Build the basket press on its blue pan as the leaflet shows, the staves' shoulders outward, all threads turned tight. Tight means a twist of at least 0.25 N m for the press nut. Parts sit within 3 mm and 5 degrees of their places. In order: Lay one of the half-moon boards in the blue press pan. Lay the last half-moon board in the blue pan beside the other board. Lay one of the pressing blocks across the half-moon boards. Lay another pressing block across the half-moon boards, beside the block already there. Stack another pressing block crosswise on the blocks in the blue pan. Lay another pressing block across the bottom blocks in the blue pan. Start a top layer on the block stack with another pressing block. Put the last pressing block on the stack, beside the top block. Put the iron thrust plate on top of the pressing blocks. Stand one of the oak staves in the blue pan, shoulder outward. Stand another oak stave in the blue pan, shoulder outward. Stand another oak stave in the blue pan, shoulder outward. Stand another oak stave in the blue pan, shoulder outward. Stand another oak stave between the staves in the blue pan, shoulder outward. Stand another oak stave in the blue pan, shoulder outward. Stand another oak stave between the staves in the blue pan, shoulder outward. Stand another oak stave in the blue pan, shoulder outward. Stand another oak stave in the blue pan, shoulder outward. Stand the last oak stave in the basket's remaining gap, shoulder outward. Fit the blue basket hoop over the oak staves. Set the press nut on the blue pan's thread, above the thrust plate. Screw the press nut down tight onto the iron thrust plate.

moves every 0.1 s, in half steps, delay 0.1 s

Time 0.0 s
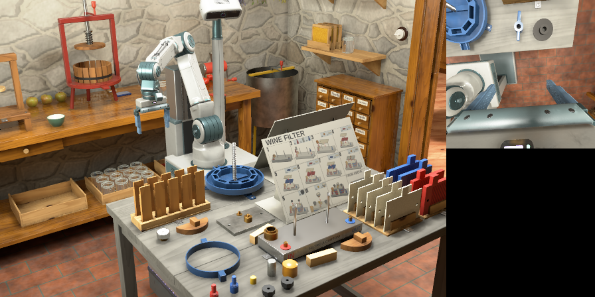C521 R429658723500600500416500445110e453591808

hold
R500496500
R500488500e500488500
R500476500e500476500
R500466500e500462500
R500456500e500458500
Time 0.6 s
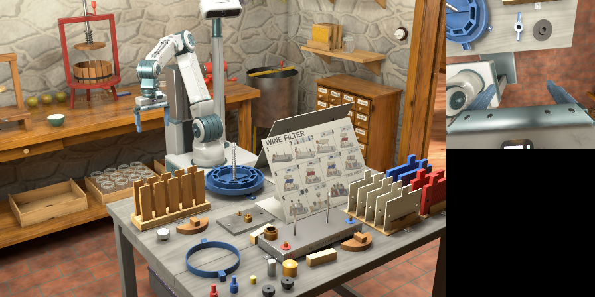C521 R429656723500600500416500445110e453589808

R500446500e500454500
R500444500e500454500
R500448500e500454500
R500456500e500454500
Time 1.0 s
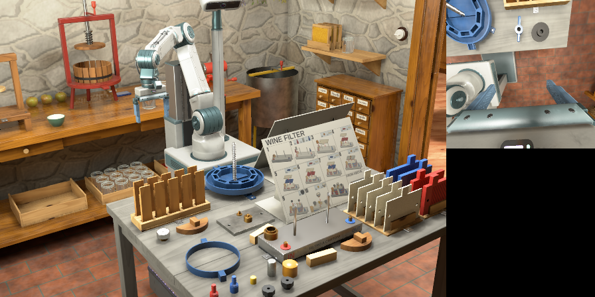C521 R429646723500600500416500445110e453580808

R500454500e500454500
R500456500e500454500
R500454500e500454500
R500456500e500454500
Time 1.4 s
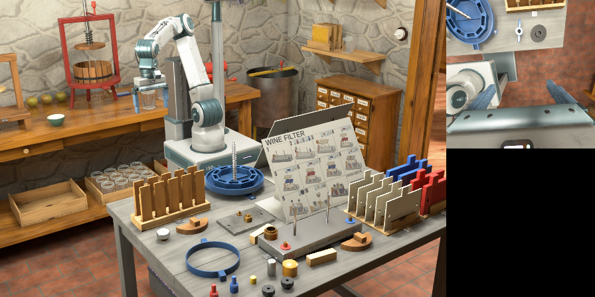C521 R429636723500600500416500445110e453571808

R500454500e500454500
R500454500e500454500
R500454500e500454500
R500454500e500454500
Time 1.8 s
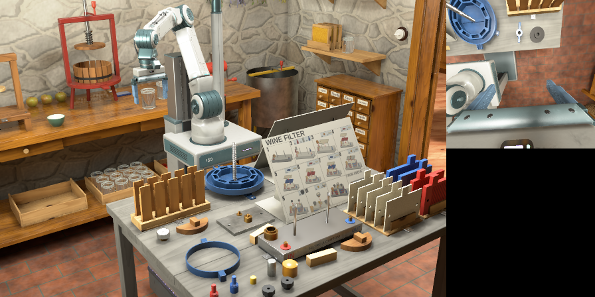C521 R429627723500600500416500445110e453562808

R500454500e500454500
R500456500e500454500
R500456500e500454500
R500456500e500454500
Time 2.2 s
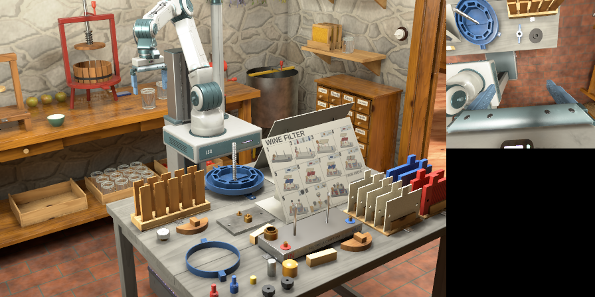C521 R429618723500600500416500445110e453552808

R500462500e500454498
R500472500e500460498
R500486500e500476498
hold
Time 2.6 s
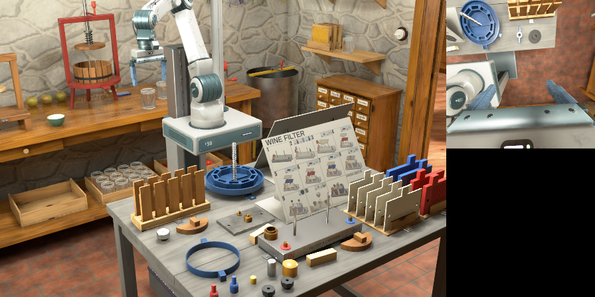C521 R428611723500600500416500445110e453544808

hold
hold
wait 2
B500500503
B501500512
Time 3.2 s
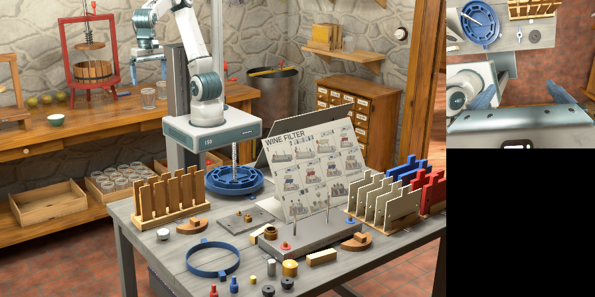C521 R428610723500600500416500445110e453543808

B503500525
B505500540
R502500498 B506500551
B506500561
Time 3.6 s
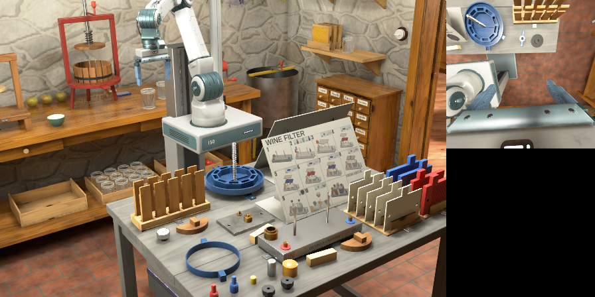C521 R435610719500600500421500439110e453543806

B507501569
B508501577
R502500498 B509501582
B510501584
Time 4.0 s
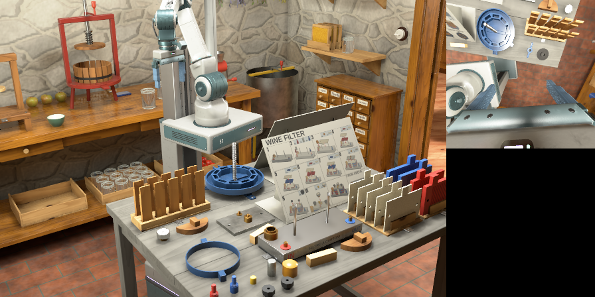C521 R452610711500600500434500425110e453543800

B510501585
B509501584
B509501581
B508501575
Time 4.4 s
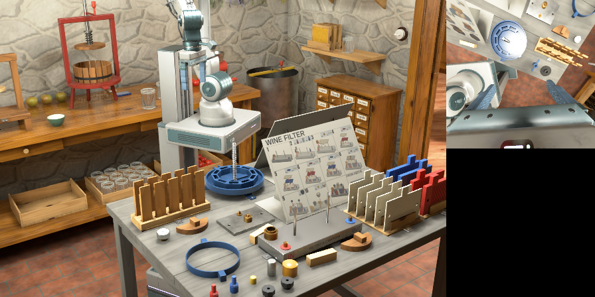C521 R474610706500600500453500412110e455542793

R500498500 B508501567
B506500558
B505500547
B504500535
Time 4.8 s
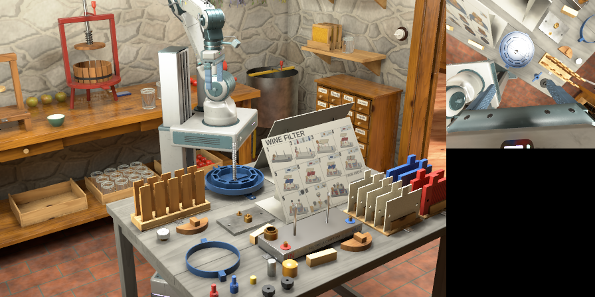C521 R492610706500600500470500405110e458542787

R498500500 B503500523
hold
R498500500 B498500504
B494500504
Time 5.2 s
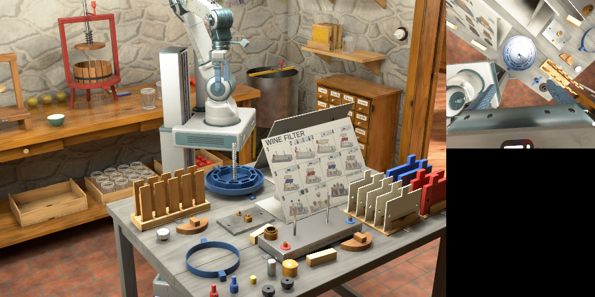C521 R498610706500600500475500403110e459542785

B490500509
B485500515
B481500520
B477500525
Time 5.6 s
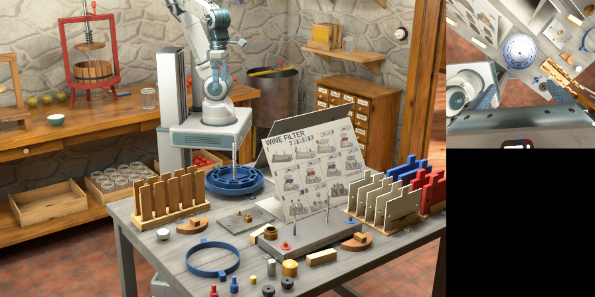C521 R495610708500600500478500403110e455543786

B473499528
B469499533
B465499536
B461499538
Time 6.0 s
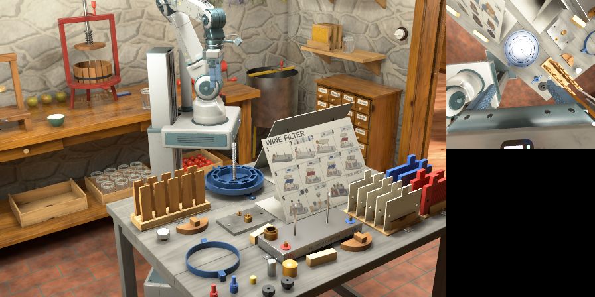C521 R491610712500600500486500401110e445543786

R500500500 B457498543
B454498547
B450498551
R500500500 B447497552
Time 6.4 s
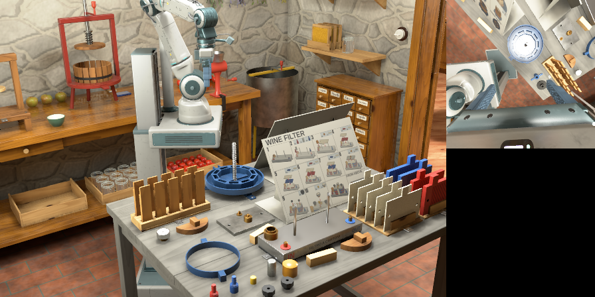C521 R483610717500600500498500400110e430543785

B443497557
B440497560
B437496561
B435496566
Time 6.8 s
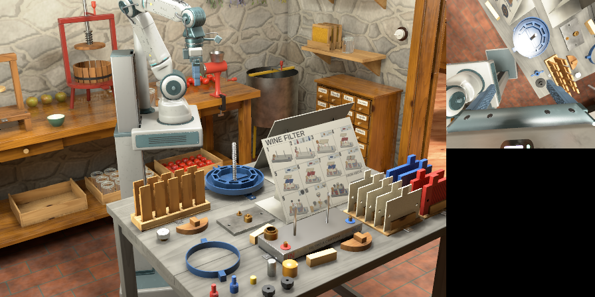C521 R471610722500600500513500401110e409543782

B432495569
B430495569
R500500500 B427495572
B426495572
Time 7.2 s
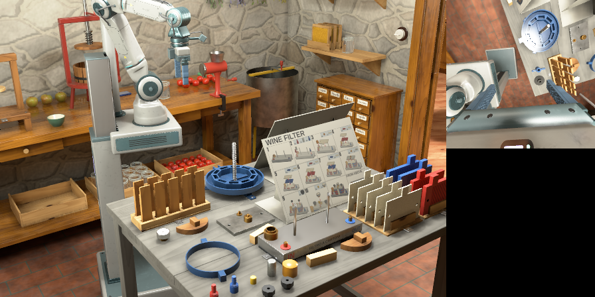C521 R457610726500600500532500405110e385543772

B424494575
B422494578
B420494578
B419494578
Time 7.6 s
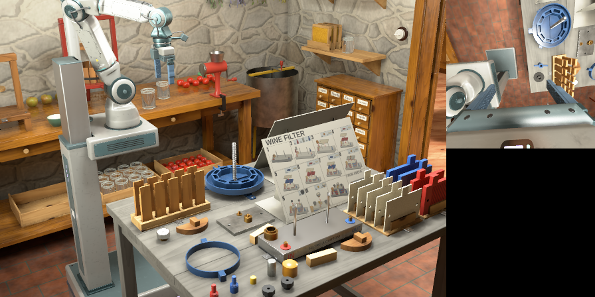C521 R441610727500600500552500414110e360543757

B419493580
B418493581
B418493580
B417493580
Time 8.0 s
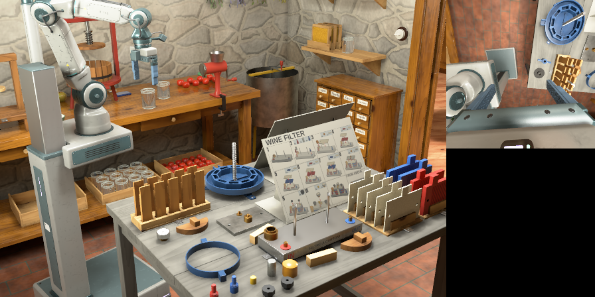C521 R423610724500600500570500428110e338543735

B418493581
B418493581
B418493580
B418493579
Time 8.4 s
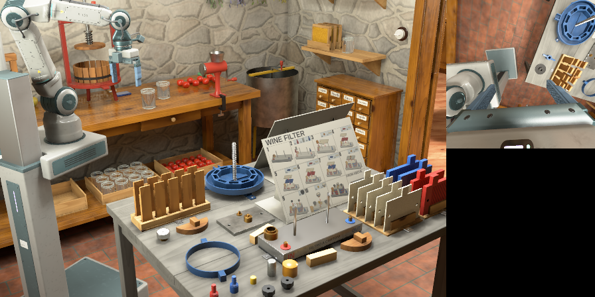C521 R406610717500600500584500446110e321543709

B419494578
B421494577
B422494576
B424494576
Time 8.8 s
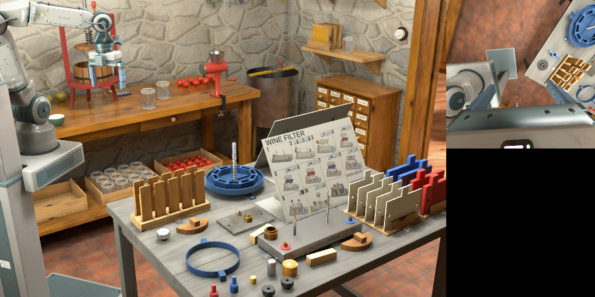C521 R392610707500600500594500466110e310543679

B425494572
B427494570
B429495568
B432495564
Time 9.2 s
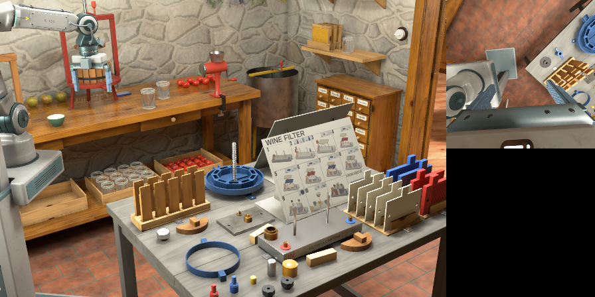C521 R381610695500600500599500487110e307543650

B434496561
B437496559
B440496556
R502500500 B443497554
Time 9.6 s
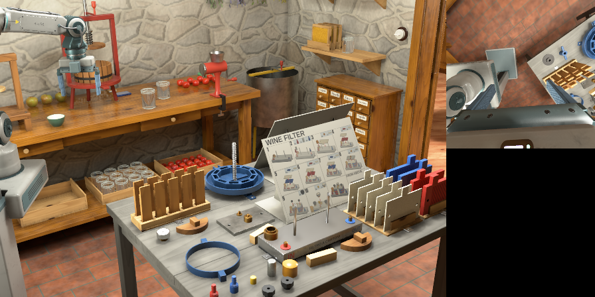C521 R374610682500600500600500505110e309543624

B446497549
B449498545
B453498543
B457498539
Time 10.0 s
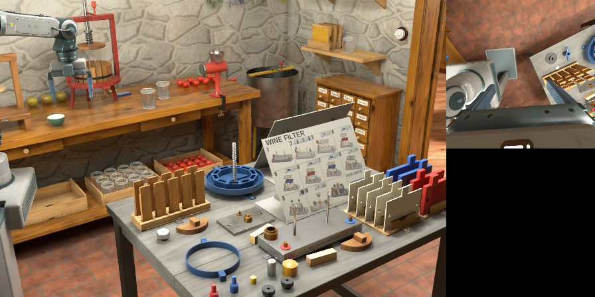C521 R370610671500600500598500520110e315543604

B460499537
B464499532
B468499527
B472499525
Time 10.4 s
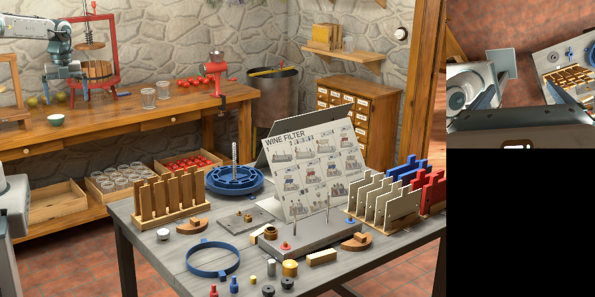C521 R368610662500600500595500530110e321543589

B476500520
B480500516
R500500500 B484500513
B488500512
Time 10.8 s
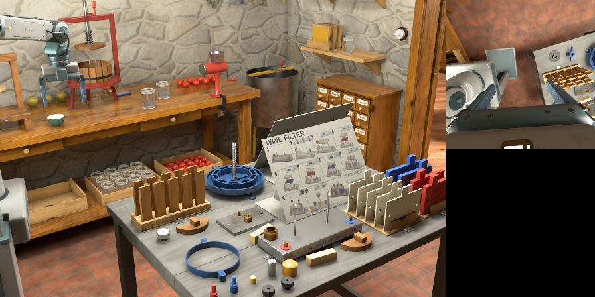C521 R368610657500600500593500536110e325543580

B493500508
R500500500
B498500504
B495500505
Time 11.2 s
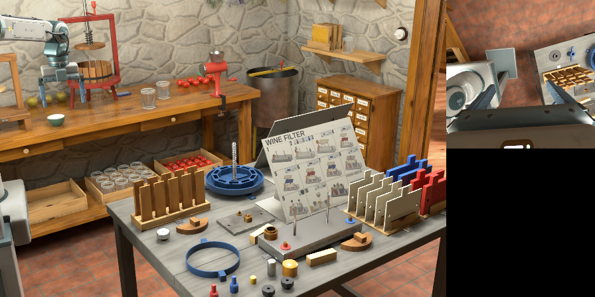C521 R368610655500600500593500537110e327543577

B490500508
B486500508
B482500509
B478500510
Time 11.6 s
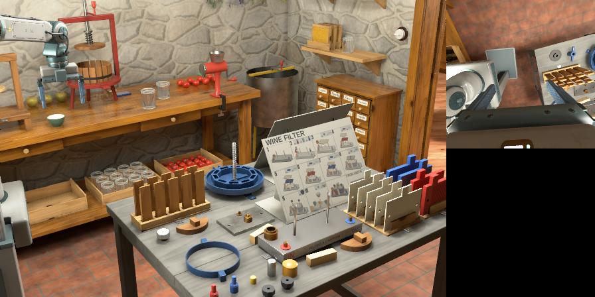C521 R368610653500600500592500539110e328543575

B473500513
B469500515
B465500516
B462500519
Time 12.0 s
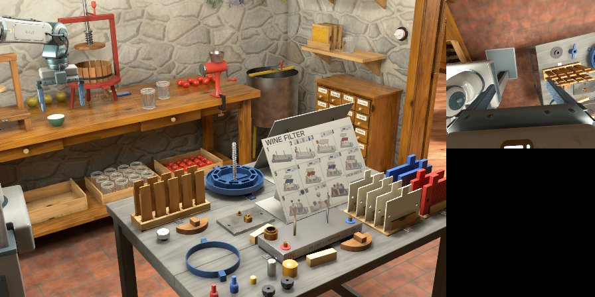C521 R370610645500600500590500543110e333543566

B458499522
B455499525
R500500500 B451499526
B447499527
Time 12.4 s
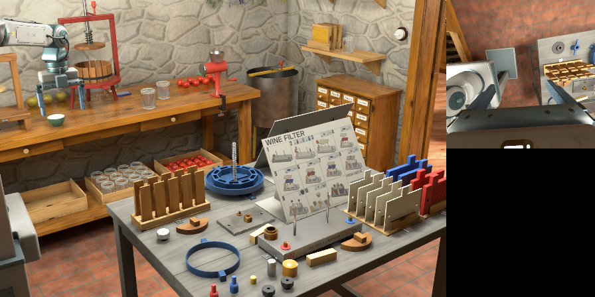C521 R373610633500600500587500549110e341543552

B444499530
B441498532
B439498533
B436498535
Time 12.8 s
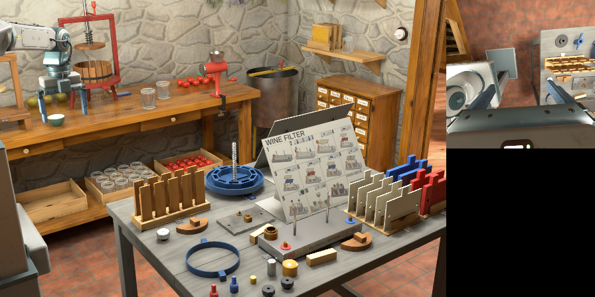C521 R379610618500600500583500556110e354543535

B433498535
B430498537
B428497539
B426497540
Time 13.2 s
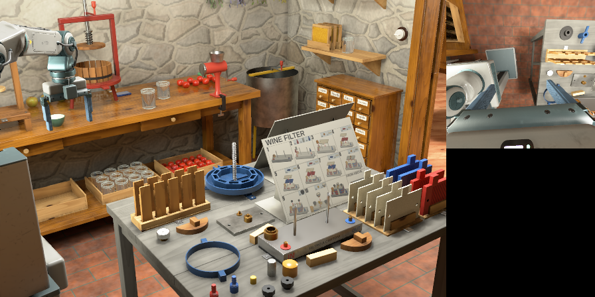C521 R388610600500600500577500564110e371543515

B424497541
B423497540
B421497541
B420497543
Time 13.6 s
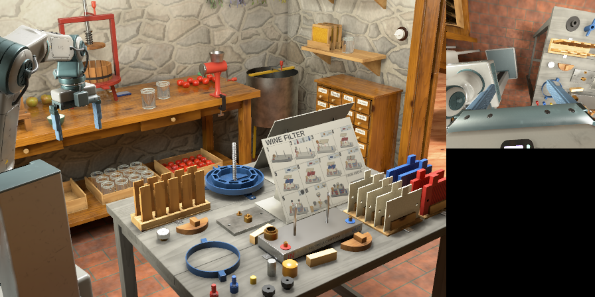C521 R400610581500600500569500572110e392543495

B419497543
B418496544
B417496544
B417496543
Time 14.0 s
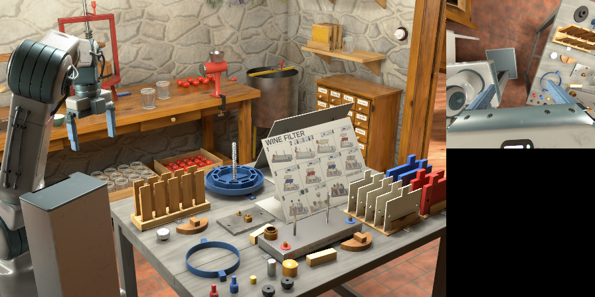C521 R415610562500600500560500580110e417543477

B417497543
B417497543
B417496544
B418496545
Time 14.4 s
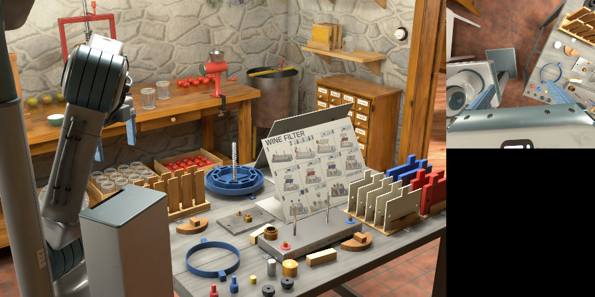C521 R433610545500600500550500587110e446543461

B419496543
B420497540
B420497541
B421497541
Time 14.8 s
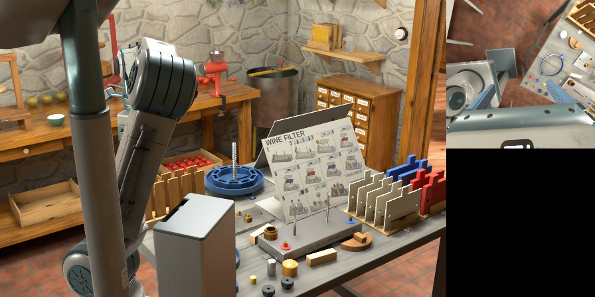C521 R452610531500600500539500592110e475543449

B423497541
B425497540
B427497538
B429497537
